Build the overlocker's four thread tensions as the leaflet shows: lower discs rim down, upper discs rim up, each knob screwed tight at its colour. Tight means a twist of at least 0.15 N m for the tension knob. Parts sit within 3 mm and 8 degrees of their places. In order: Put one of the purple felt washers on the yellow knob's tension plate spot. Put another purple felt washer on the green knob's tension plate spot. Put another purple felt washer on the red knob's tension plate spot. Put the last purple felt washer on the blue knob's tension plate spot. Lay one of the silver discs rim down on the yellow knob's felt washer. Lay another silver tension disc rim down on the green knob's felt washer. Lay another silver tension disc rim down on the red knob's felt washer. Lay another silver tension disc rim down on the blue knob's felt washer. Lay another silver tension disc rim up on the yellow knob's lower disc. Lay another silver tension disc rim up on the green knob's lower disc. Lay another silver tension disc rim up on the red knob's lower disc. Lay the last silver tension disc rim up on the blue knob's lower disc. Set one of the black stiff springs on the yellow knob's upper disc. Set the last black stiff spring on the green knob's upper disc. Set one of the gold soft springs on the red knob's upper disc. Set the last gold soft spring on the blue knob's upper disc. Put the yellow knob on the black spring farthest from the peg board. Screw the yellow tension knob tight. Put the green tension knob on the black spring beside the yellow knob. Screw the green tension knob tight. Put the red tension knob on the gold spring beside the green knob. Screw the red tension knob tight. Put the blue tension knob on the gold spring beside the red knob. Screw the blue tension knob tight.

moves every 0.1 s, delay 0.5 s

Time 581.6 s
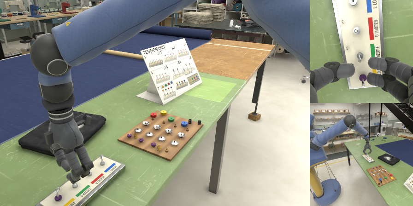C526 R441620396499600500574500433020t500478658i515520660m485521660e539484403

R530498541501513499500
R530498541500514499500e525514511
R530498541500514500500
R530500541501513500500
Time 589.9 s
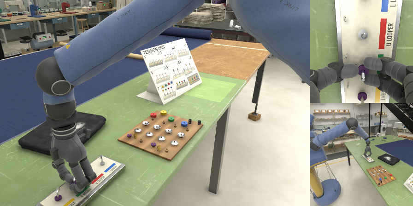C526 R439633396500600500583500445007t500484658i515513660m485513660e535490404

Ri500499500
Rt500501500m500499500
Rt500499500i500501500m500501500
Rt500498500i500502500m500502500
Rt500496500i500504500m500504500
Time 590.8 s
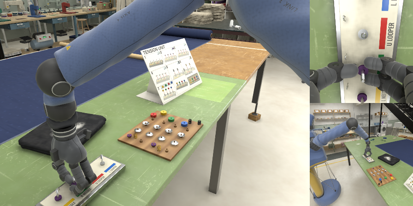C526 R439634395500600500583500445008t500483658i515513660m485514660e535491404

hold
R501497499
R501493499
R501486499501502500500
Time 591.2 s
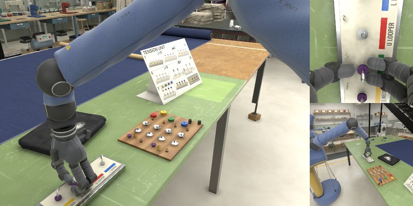C526 R439634395500600500583500445018t500478658i515519660m485519660e535491404

R500474499501509500500
R503466501500517500500
R515470512500523500500
R528481525500525499500e532506515
R536491533500526499500
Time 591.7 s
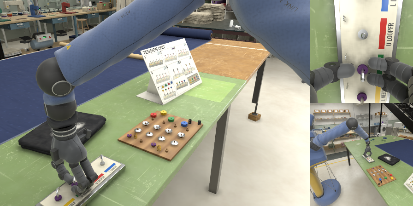C526 R439633396500600500583500445020t500478658i515521660m485520660e535490404

R538496536500528500500
R538498535500529500500
R538498533500530499500
R537498533501531499500e535518515
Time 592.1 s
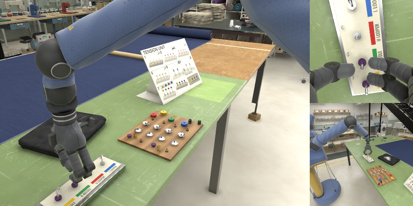C526 R442622398499600500569501428020t500478658i515521660m485521660e542486405

R537499534501531499500
R538499535500531499500
R538499534500531499500
R538500534501530499500e530512506
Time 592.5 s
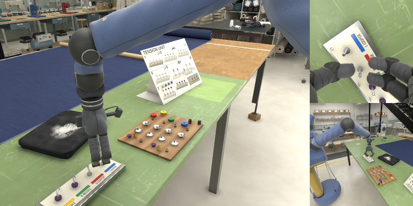C526 R457620413499600500534500406020t500478658i515521660m485521660e560491413

R538502534501530499500e528508504
R536506533501529499500
R534511531501528499500e521512504
R528518524501527499500e513509502
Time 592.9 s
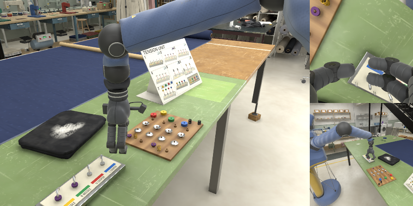C526 R473620429499600499489499401020t500478658i515521660m485521660e577498419

R520521517501526500500e507511503
R512520509501524500500e502514504
R506515503501521500500e499513504
R502507499501512500500e497509503
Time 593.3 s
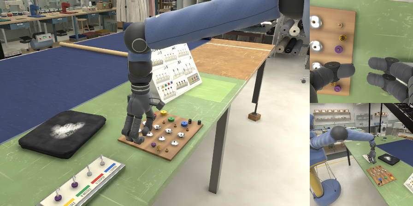C526 R489621444499600500447499415020t500478658i515521660m485521660e591503421

R501501498500504500500
hold
hold
R501503499
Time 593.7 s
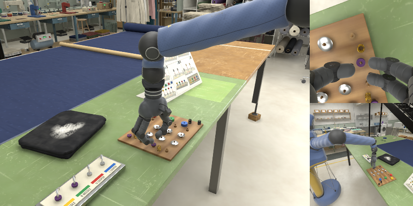C526 R497630452500600500418500442020t500478658i515521660m485521660e597508423

R501508499
R501510499
R500507499
R500503499
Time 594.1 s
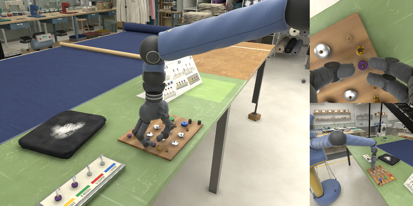C526 R498633453500600500412500452020t500478658i515521660m485521660e597509423

hold
R501498498
Rt500507500i500495500m500495500
hold
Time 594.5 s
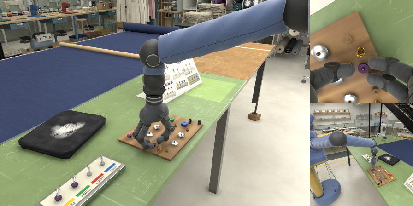C526 R498636453500600500413500451020t500478658i515521660m485521660e596510423

Ri500495500m500495500
Rt500503500i500495500m500495500
Rt500498500i500495500m500495500
Ri500495500m500499500
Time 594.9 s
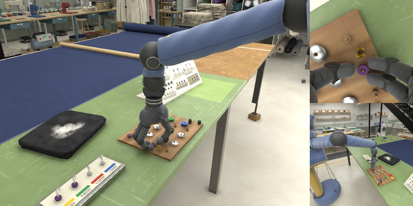C526 R498637453500600500413500451020t500478658i515521660m485521660e596511424

Rt500500499i500500499m500499499
Rt500504498i500500499m500499499
Ri500501499
Rt500502500
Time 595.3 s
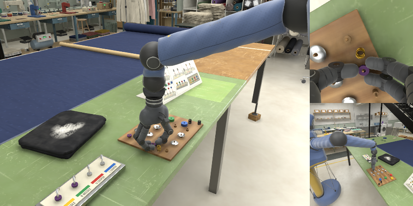C526 R498637453500600500413500451009t500484659i515515660m485515660e596511424

Rt500501500i500499500
Rm500498499
Rt500502499
Ri500498499
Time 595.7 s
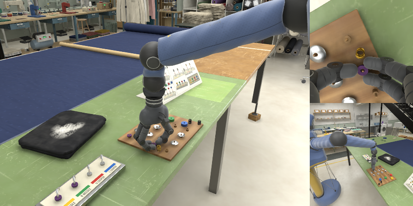C526 R498637453500600500413500451008t500483658i515513660m485514660e596511424

hold
hold
R501494499
R500488499500498500500
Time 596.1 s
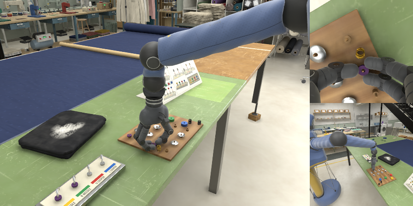C526 R498637453500600500413500451008t500484658i515514660m485514660e596511424

R499477497500489500500
R495468494501479500500
R484466485500472500500t500503499i500498499
R473470475500468499500m500497499
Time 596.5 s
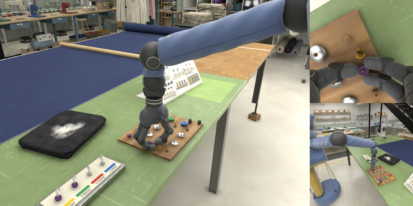C526 R498637453500600500413500451007t500484658i515514660m485514660e596511424

R464481469500466499500
R461492466500465500500e460481492
R460497465500463500500e459486492
R461498466499462501500e458485490
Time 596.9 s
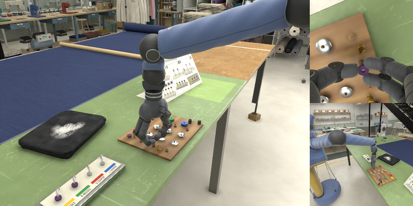C526 R497629452499600500421500438007t500484658i515513660m485514660e597507422

R460498464499461501500e456484487
R460497464499462501500e456485486
R460498464500463501500e456488485
R461499466500464501500e457490484
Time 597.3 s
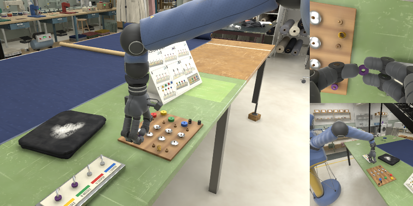C526 R483621440501600501461501408006t500485658i515513660m485513660e583495418

R465501469499465501500e460492484
R471501474499468501500e466494486
R479502481500471501500e475496489
R487503487500474501500e481499492
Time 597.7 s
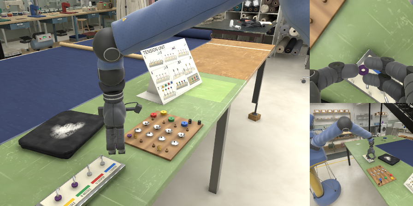C526 R466621425501600500517500401006t500485658i515513660m485513660e564487412

R495502494500484501500
R498499497
hold
hold
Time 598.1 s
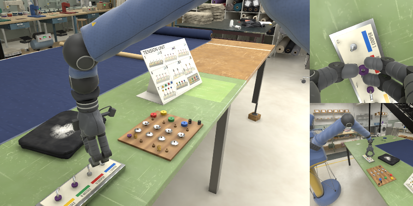C526 R451622412501600500563500423006t500485658i515513660m485513660e547481404

hold
R501499499
R501500500
R501502500
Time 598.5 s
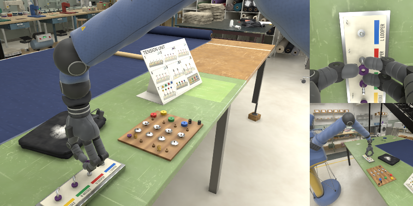C526 R447624408500600501581500441006t500485658i515513660m485513660e543480401

R500503499
R500503498
R501502498
R501503499
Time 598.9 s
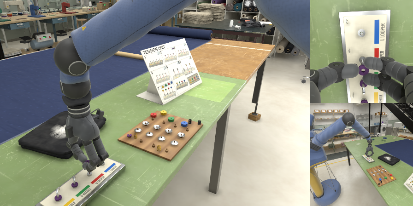C526 R447624408500600500580500441006t500485658i515513660m485513660e543480401

R501504499
R501504499
R501504498
R500504498
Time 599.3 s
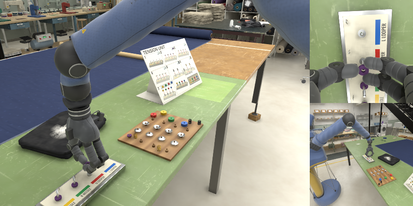C526 R447626409500600500580500441006t500485658i515513660m485513660e542481402

R500503499
R501503499
R501504499
R501504499
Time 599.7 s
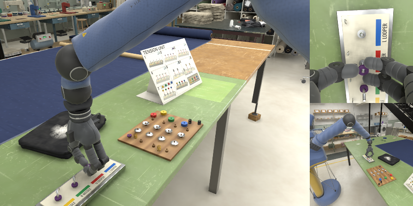C526 R447628409500600500580500441006t500485658i515513660m485513660e542482402

R500504499
R501504499
R501504499
R501502499
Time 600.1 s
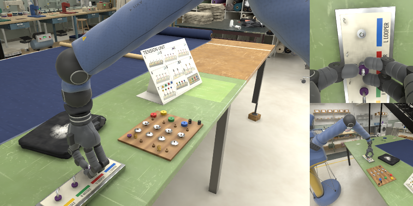C526 R447630408500600500580500441006t500485658i515513660m485513660e541483402

R500501498
hold
hold
hold
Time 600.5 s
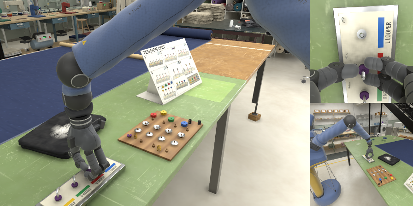C526 R447633409500600500580500441006t500485658i515513660m485513660e540484403

R501498499t500501499i500499499m500499499
Rt500500501i500499500m500499500
Rt500498500i500502500m500502500
Rt500497500i500503500m500503500
Rt500496499i500505500m500504500
Rt500495500i500506500m500506500
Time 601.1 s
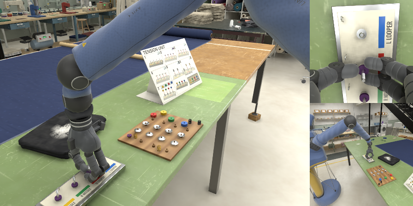C526 R447634408500600500580500441006t500485658i515513660m485513660e540485403

hold
Rt500498500
hold
hold
